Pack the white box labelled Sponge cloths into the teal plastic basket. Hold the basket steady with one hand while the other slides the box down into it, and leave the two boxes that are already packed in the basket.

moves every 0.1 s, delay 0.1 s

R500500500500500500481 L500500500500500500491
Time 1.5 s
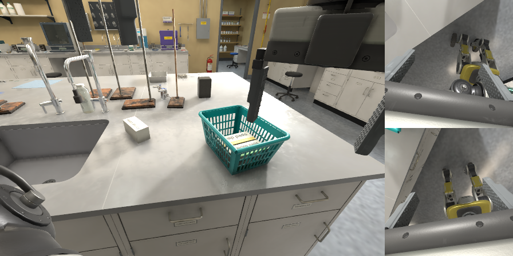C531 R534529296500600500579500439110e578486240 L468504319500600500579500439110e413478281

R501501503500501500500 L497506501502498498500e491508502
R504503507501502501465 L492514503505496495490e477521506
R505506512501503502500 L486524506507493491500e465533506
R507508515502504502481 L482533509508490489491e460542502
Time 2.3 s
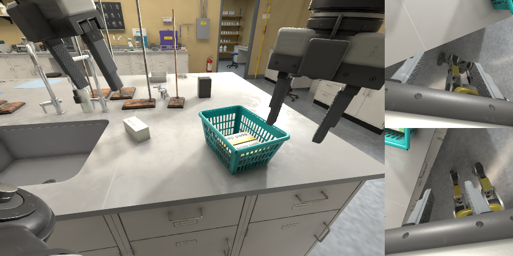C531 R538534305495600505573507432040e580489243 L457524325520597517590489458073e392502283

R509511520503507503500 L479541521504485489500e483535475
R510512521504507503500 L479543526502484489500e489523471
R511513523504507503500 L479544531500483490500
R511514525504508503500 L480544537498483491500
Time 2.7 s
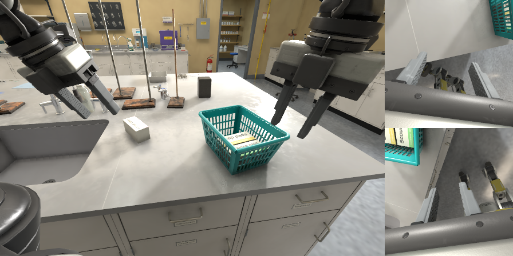C531 R542539314491599510566513426036e581493245 L449542335531591527594474479073e384518274

R510514525504508503500 L482542541497482492500
R510515524505508503500 L485539545495482494500
R510515523505508503500 L488536548493483496500
R510516523505508503500 L490533551491483498500
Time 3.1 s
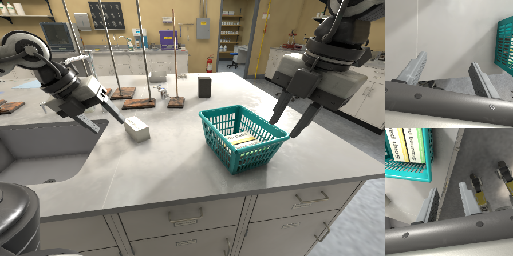C531 R547545324488598517556521420036e582498249 L443559353534589529593463504073e384520275

R509517523505507503500 L492530553490482500500
R508517523505507503500 L495526555489482503500
R508518523504508503500 L498523557488482505500
R507519522504508503500 L500520557487481506500
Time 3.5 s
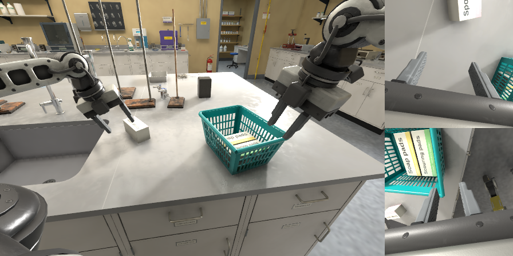C531 R551552334486596525545529416036e583503252 L440571375526594523589468533073e390524296

R505519520505507502500 L500517555487481507500
R504518516505506501500 L501514548487483508500e560539559
R502516513504505501500 L503511540488486509500e564519549
R500513509502504501500 L503507530490490510500
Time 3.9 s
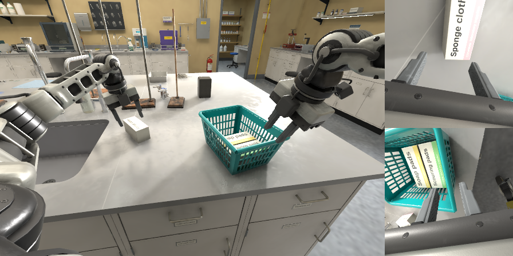C531 R553560342487594533536535414036e583509255 L441578397512599510580485558073e410542323

R500510505501503501500 L502505520491493509500
R500505502 L501503510494496506500
R500502501501500500500 L500501503
R499500500
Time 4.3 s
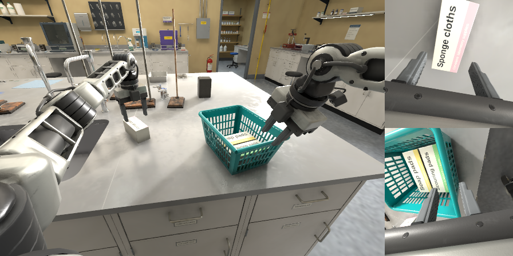C531 R553563344487593535533537413036e582511256 L442579405501600501576499566073e431540334

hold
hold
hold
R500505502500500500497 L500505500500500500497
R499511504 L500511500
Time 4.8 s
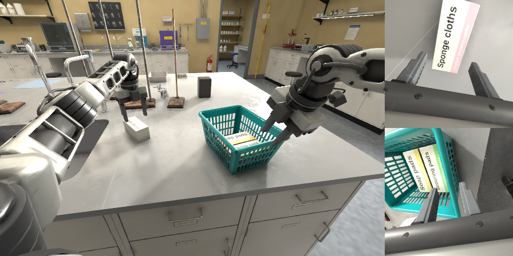C531 R553564344487593535533538413036e582511256 L442579405500600500575500566073e431540335

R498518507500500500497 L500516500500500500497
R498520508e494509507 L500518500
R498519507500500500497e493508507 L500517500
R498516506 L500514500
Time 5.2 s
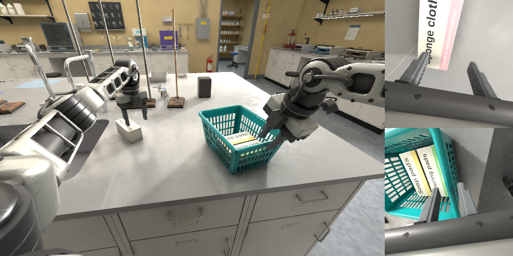C531 R552570346487593535533538413030e581514258 L442585405500600500575500566068e430543334

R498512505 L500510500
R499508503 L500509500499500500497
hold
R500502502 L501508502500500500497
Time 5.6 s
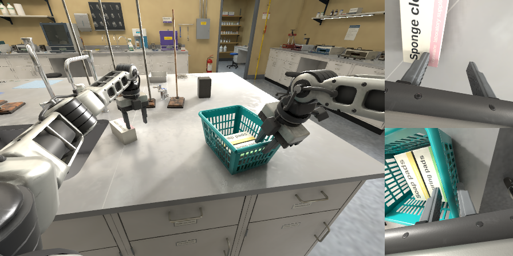C531 R552575349487593535533538413027e579517261 L441588405500600500575500566065e431544335

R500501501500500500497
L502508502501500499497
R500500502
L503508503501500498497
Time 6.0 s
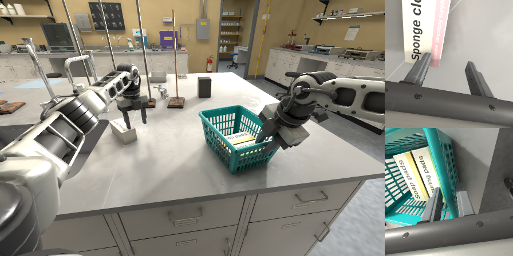C531 R552575349487593535533538413024e579517261 L441588405498600499575502566060e431544335

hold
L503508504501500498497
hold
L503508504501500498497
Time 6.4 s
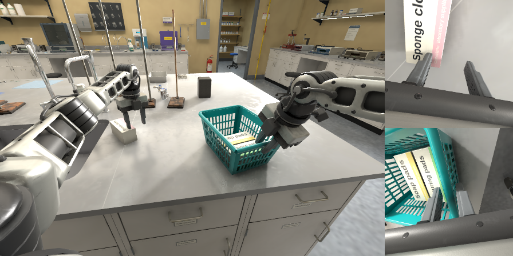C531 R552575349487593536533538413024e579517261 L441588404498600499575502566056e431544335

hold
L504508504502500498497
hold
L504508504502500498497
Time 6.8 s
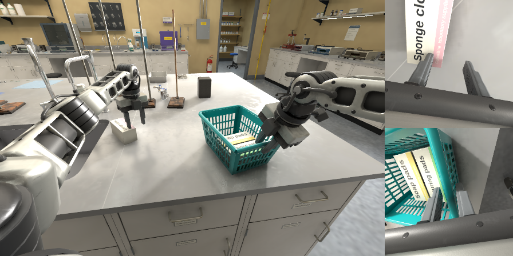C531 R552575349487593535533538413024e579517261 L441588404498600499575502566052e431544335

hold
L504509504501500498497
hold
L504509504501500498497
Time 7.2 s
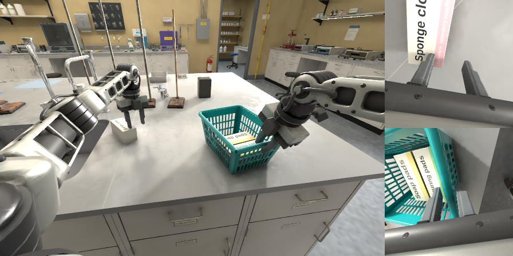C531 R552575349487593535533538413024e579517261 L441588404498600499575502566048e431544335

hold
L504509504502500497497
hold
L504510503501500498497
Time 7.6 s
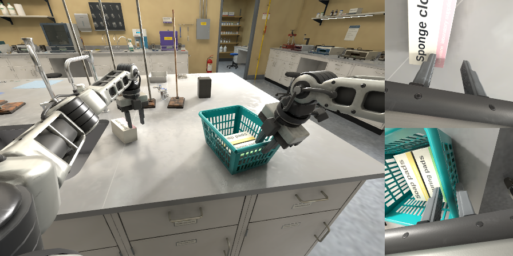C531 R552575349487593535533538413024e579517261 L441588405498600499575502566044e431544335

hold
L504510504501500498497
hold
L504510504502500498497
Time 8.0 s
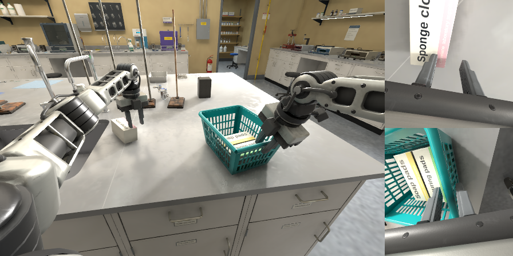C531 R552575349487593536533538413024e579517261 L441587404498600499575502566040e431544335

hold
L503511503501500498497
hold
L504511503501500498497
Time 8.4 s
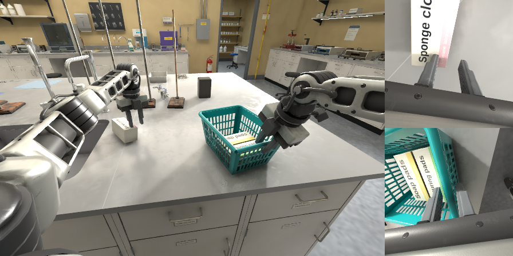C531 R552575349487593536533538413024e579517261 L441587405498600499575502566035e431544335

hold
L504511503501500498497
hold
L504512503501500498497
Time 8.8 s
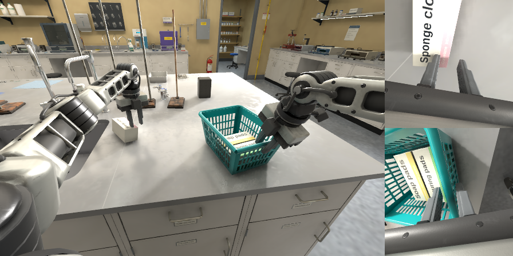C531 R552575349487593536533538413024e579517261 L441587405498600499575502566031e431544335

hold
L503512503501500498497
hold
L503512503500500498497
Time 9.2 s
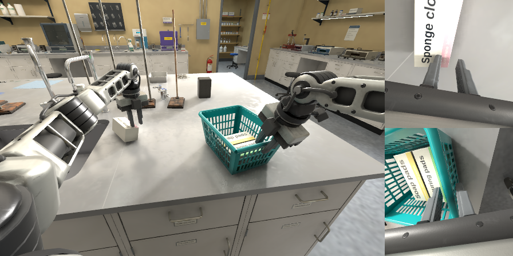C531 R552575349487593536533538413024e579518261 L441587405498600500575502566026e431544335

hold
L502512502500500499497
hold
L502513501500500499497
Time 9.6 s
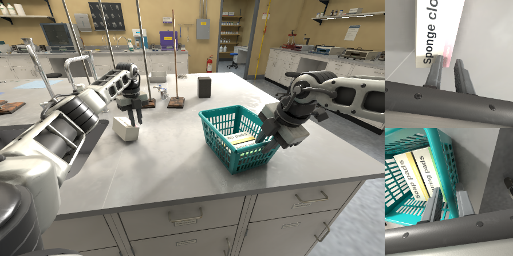C531 R552575349487593535533538413024e579517261 L441587405499600500575501566021e431543335

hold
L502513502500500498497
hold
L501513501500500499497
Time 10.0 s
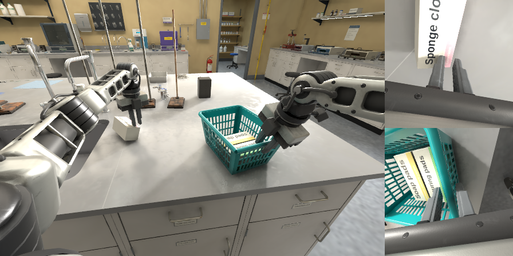C531 R552575349487593536533538413024e579517261 L441587405499600500575501566015e431543335

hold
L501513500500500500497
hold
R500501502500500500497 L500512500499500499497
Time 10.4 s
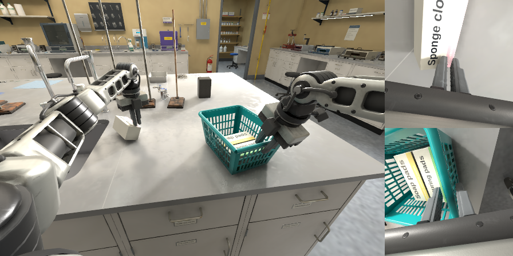C531 R552575349487593535533538413024e579517261 L442587405499600501575500566007e431544335

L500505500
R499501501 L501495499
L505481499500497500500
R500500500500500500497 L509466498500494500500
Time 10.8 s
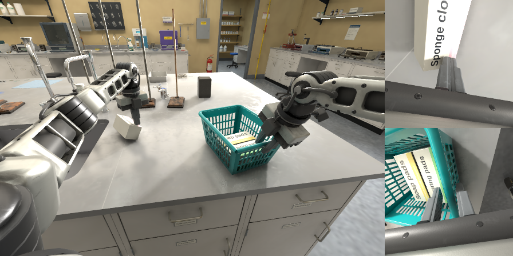C531 R552575349487593535533538413024e579517260 L442587405500600500575500566000e431543334

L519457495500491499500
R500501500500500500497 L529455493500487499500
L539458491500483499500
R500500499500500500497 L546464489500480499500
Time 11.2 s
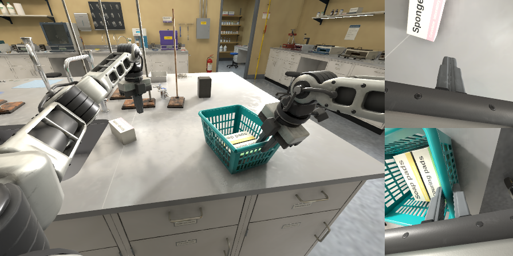C531 R552575349487593535533538413015e579517260 L449570403501600500566499575000e434537336

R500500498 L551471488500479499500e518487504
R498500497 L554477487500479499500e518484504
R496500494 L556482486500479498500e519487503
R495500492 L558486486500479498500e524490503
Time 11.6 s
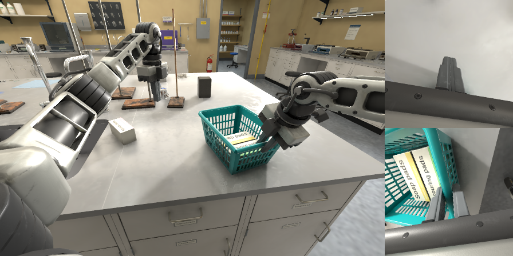C531 R551575348487593535533538413014e579517260 L470557398502600501541498591000e442532337

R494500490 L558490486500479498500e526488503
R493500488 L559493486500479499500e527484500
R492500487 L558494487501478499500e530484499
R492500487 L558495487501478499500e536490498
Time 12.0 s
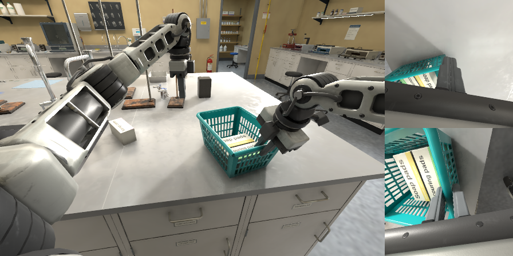C531 R549576345487593536533538413014e582514258 L492552392503600502515498599000e452526338

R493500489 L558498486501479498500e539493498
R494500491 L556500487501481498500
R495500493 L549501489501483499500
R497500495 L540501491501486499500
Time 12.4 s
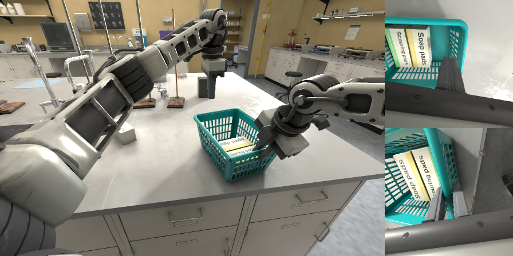C531 R546576339487593536532538413014e583512256 L520551385504600504481496598000e469522337

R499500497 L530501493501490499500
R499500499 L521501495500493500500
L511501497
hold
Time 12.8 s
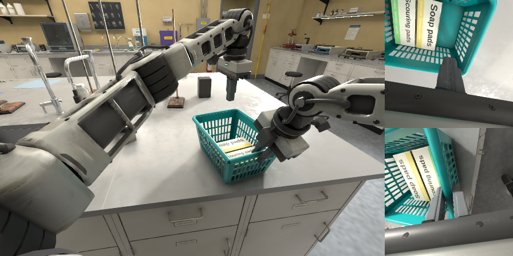C531 R545576338487593536533538413014e584511255 L533551382504600506465496594000e481520333

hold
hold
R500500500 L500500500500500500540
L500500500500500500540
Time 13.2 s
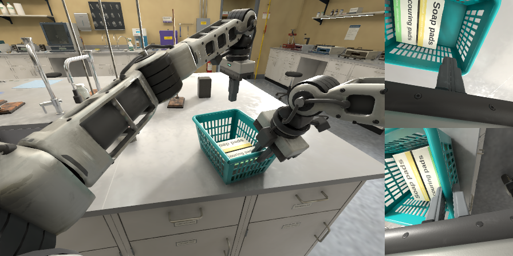C531 R545576338487593535533538413014e584511255 L534551382503600506465496593000e482520332

L500500500500500500540
L500500500500500500540
hold
hold
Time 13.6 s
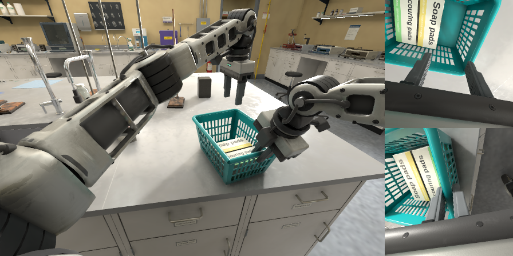C531 R545576338487593535533538413014e584511255 L534551382503600506465496593073e482520332

hold
hold
L490500502500503500500
L478500504500506500500
L465501506500508500500
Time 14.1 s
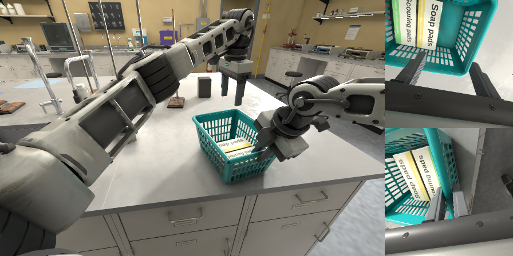C531 R545576338487593535533538413014e583511255 L531551382503600506467496594075e480521333

L457502507499511500500
L449502509499515500500
L443502510499517501500
L440503510499518501500e453502501
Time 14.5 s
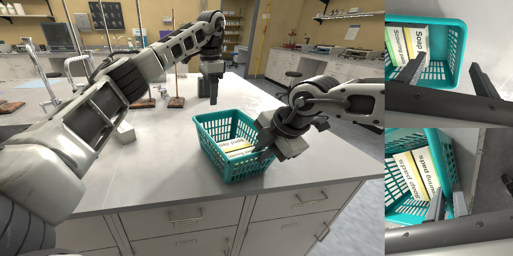C531 R545576338487593535533538413014e584511255 L515552385504600505482496598075e463524338

L440504509499518501500
L439505510499518501500
L440506510499518501500
L440507510499519501500
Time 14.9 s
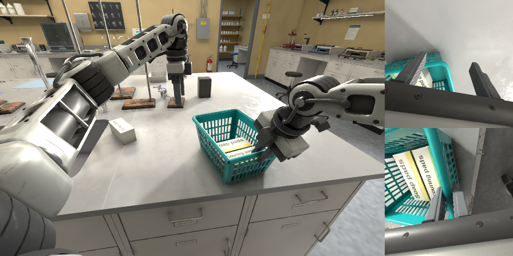C531 R545576338487593535533538413014e584511255 L490553390504600503508497600075e444525337

L440508510500519502500
L440511510500518502500
L441513510500518501500
L442515510500519501500
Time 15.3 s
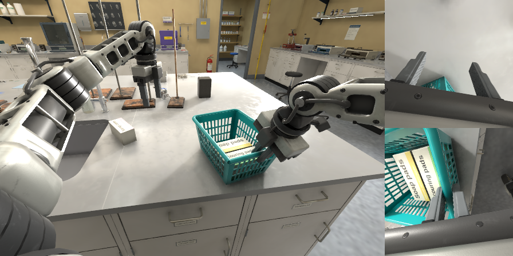C531 R545576338487593535533538413014e584511255 L461558395503600501538498593075e431528334

L443518510500519501500
L446523510500518502500
L451528509500517502500
L463531506500515501500
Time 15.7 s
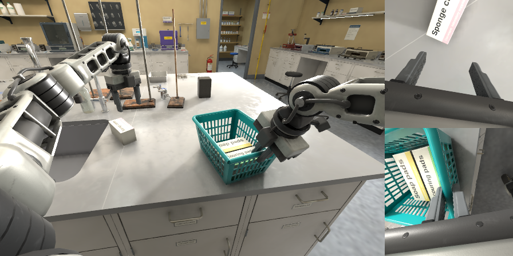C531 R545576338487593535533538413014e584511255 L438566399501600500561499579075e423530331

L474531504500512501500
L486527503500509501500
L494520502500506501500
L498511500
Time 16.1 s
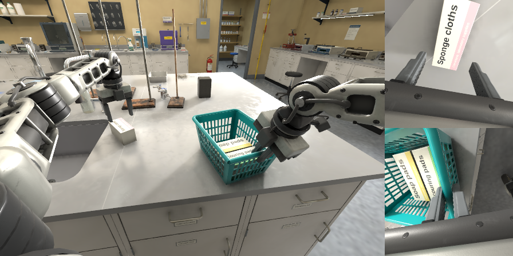C531 R545576338487593535533538413014e584511255 L428578401500600500573500568075e421534330

hold
hold
hold
L500507501500500500497
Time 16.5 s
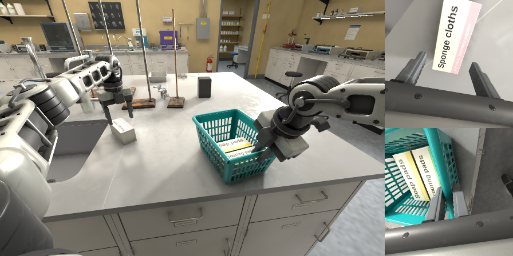C531 R545576338487593535533538413014e584511255 L428580401500600500574500567075e420535330

L500515501
L500520501500500500497
L499519500
L500516500
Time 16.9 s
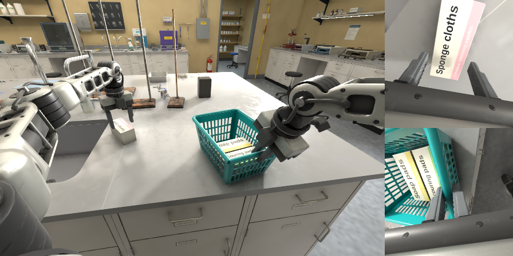C531 R545576338487593535533538413014e584511255 L428585401500600500574500567069e420536330

L500511500
hold
L500501500
L500500500500500500497
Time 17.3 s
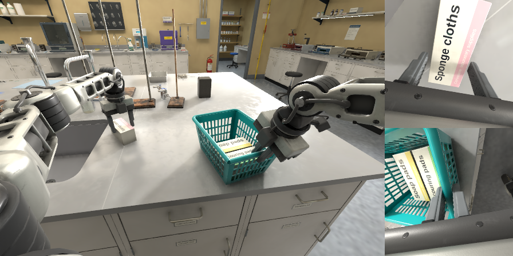C531 R545576338487593535533538413014e584511255 L428590401500600500574500567069e420538330

hold
L500500500500500500497
hold
L500500500500500500497
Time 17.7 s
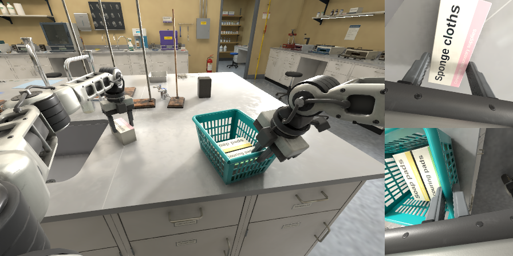C531 R545576338487593535533538413014e584511255 L428590401500600500574500567063e420538330

hold
L500500500500500500497
hold
L500500500500500500497
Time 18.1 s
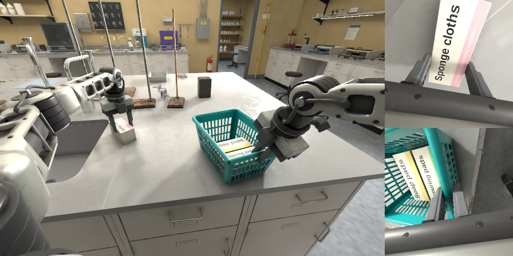C531 R545576338487593535533538413014e584511255 L428590401500600500574500567057e420538330

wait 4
L501492500
L502483500
L507474499500498499500
L514467498500495499500
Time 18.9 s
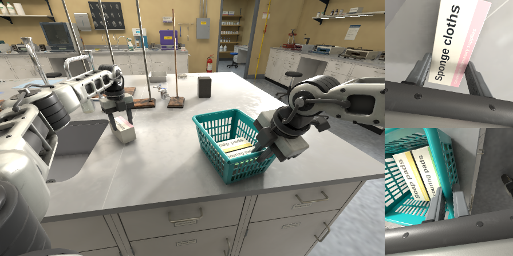C531 R545576338487593535533538413014e584511255 L428587401500600500574500567057e420537330

L525462496500491500500
L535461495500489500500
L544464493500486499500
L549468492500483499500
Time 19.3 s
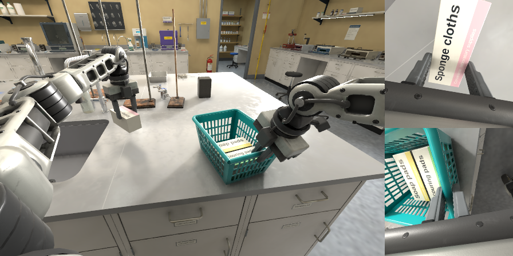C531 R545576338487593535533538413014e584511255 L438572399501600500566500575057e422533331

L553473491500482499500
L555478491501482499500e519490508
L556481491501482499500e521490507
L556484491500481498500
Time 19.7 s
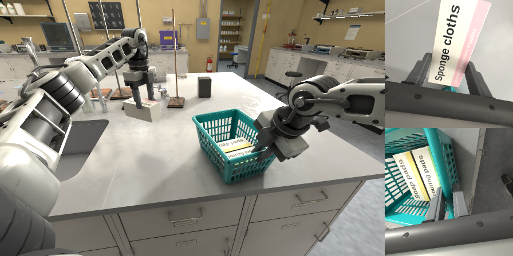C531 R545576338487593535533538413014e584511255 L460560396502600501545499590057e429529334

L557486491500481498500
L557488491500482499500
L558490491501482499500
L558492491501482499500
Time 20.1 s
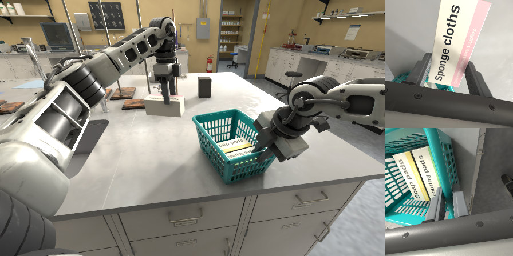C531 R545576338487593535533538413014e584511255 L484554391503600502519498598057e442526337

L558494491501481499500
L558495491501482499500
L557497491501482499500
L555498491501483499500
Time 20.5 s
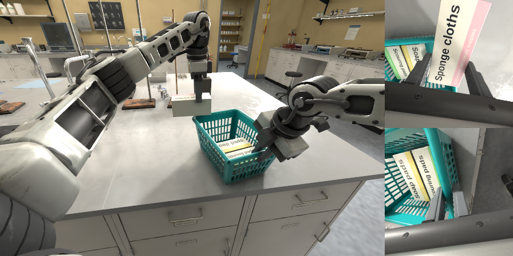C531 R545576338487593535533538413014e584511255 L508551387504600504492497600057e459523338

L548499492501486499500
L540500493501488499500
L529500496500491500500
L521500497500495500500
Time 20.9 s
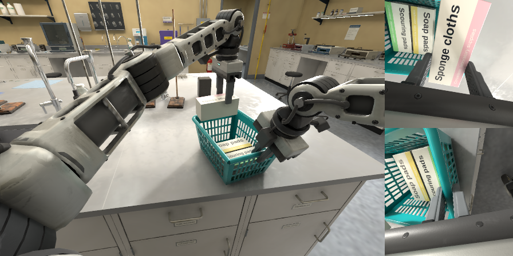C531 R545576338487593535533538413014e583511255 L527551384504600505473496596057e477521334

L511500498501498500500
hold
hold
hold
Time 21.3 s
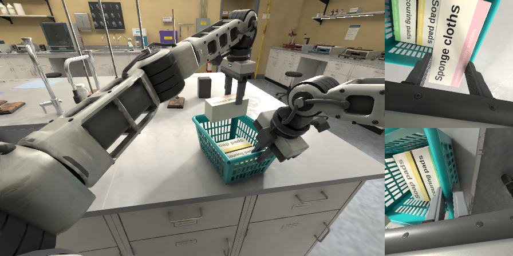C531 R545576338487593535533538413014e584511255 L535551382504600506466495594057e483519332

L500508501499500500500
L500517503
L499528505498500501500
L498534505
